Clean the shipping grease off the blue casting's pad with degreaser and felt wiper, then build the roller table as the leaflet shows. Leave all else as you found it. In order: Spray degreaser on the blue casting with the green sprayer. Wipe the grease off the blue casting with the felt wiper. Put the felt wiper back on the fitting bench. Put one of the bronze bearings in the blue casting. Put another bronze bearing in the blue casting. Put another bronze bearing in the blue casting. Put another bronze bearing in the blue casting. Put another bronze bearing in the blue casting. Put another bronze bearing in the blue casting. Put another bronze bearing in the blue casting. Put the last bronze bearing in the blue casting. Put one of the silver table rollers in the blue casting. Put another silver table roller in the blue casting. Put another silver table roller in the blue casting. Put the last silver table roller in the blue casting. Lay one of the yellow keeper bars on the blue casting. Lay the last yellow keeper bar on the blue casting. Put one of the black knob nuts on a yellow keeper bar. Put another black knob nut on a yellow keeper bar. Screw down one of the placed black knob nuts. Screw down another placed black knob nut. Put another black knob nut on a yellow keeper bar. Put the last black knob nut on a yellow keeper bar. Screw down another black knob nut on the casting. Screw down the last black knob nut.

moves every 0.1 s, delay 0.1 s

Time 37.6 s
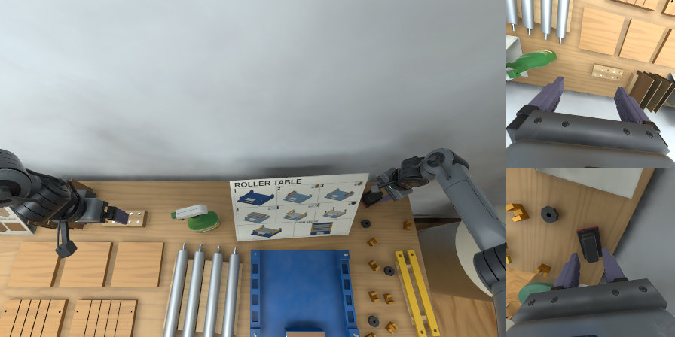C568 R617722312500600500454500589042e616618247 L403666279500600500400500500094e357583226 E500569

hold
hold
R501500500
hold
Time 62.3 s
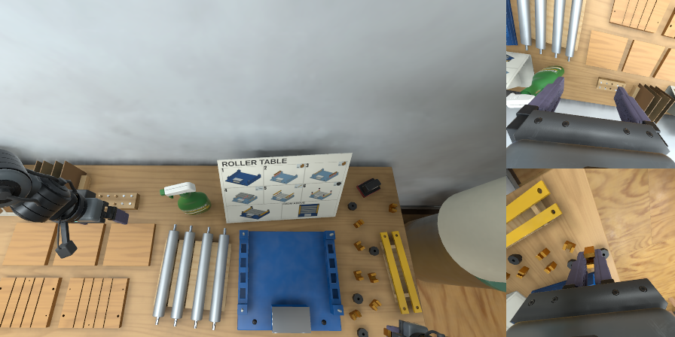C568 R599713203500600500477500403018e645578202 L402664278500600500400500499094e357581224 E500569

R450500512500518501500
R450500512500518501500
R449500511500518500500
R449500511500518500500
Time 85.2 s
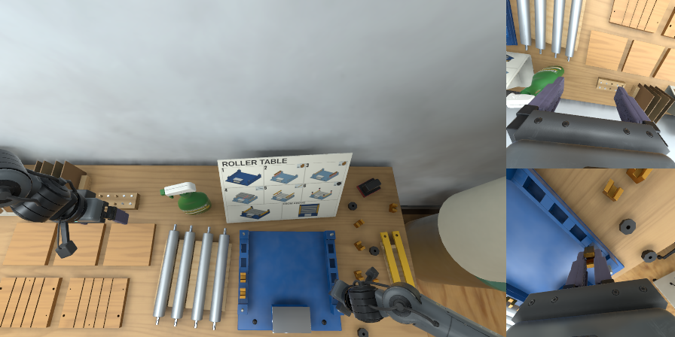C568 R565721230499600500585501448018e631612199 L402664278500600500400500499094e357581224 E500569

R450496515500490500500
R451496515500489500500
R450497515500489500500
R450497515500489500500
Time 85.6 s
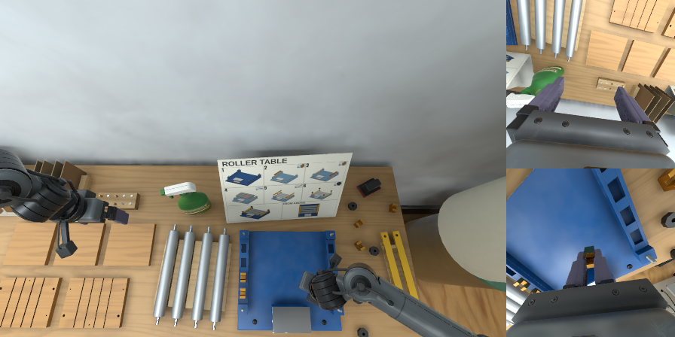C568 R542719237499600501593501462018e616629203 L402664278500600500400500499094e357581224 E500569

R450496515500489500500e446532506
R451496515499490500500e443528505
R450496514499490500500e443522507
R450496515500489500500e445517504
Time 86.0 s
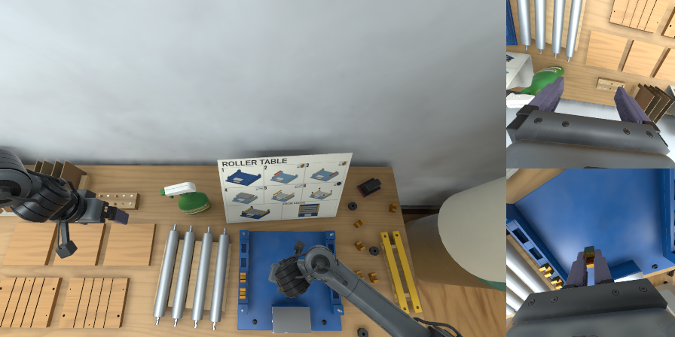C568 R517717244499600500598501480018e587645207 L402664278500600500400500499094e357580224 E500569

R451497514500488500500e449512502
R453498513500488500500e457507512
R457504513501490500500e471502528
R464511512501494500500
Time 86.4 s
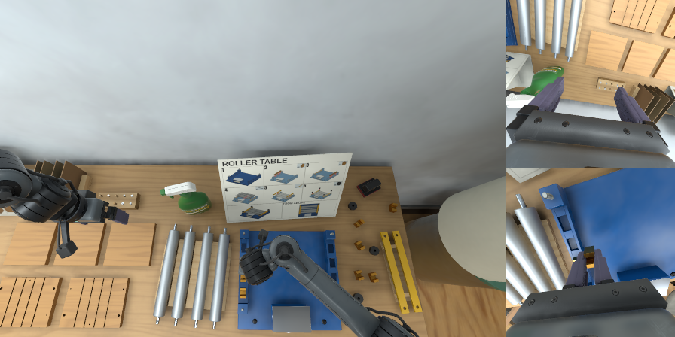C568 R497718250500600500600500497018e567649214 L402664278500600500400500499094e357581224 E500569

R479515506500497501500
R494516502
R502511500
hold
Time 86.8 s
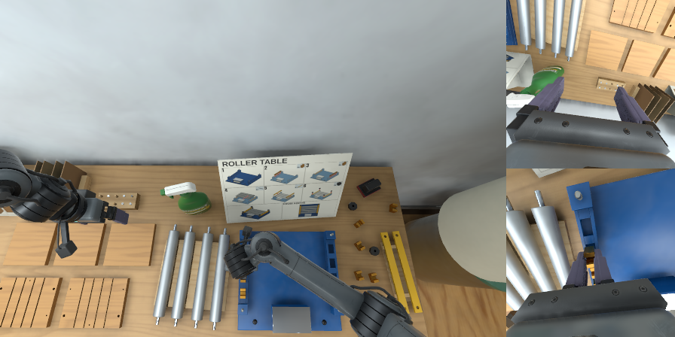C568 R491723252499600500600501500018e567648223 L402664278500600500400500499094e357581224 E500569

hold
hold
hold
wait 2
R500501500500500499500
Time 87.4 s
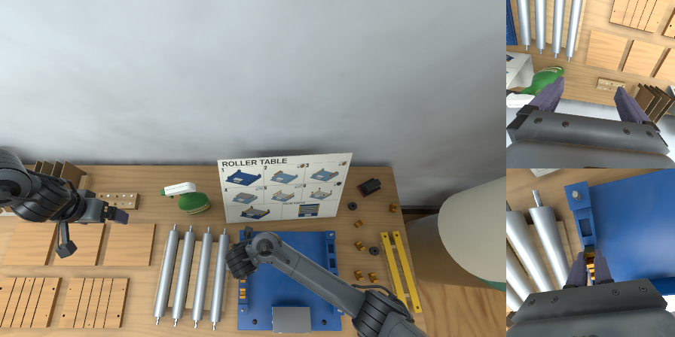C568 R491724252499600500600501500018e567647223 L402664278500600500400500499094e357581224 E500569

R500503500
R500504500
R500505500
R500507500
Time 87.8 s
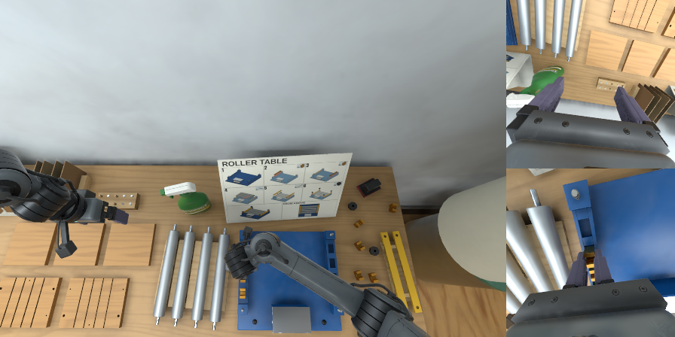C568 R491725251500600500600500500018e567647224 L402664278500600500400500499094e357581224 E500569

R500508500
R500509500
R500511499
R501513499
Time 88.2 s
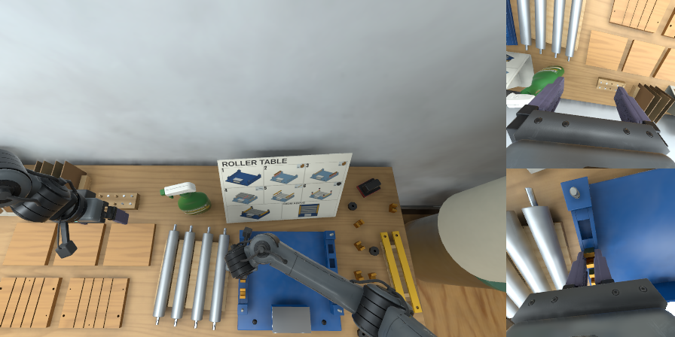C568 R491728252500600500600500500018e567647226 L402664278500600500400500499094e357581224 E500569

R501514499
R501514499
R501513499
R501507499
R501501500
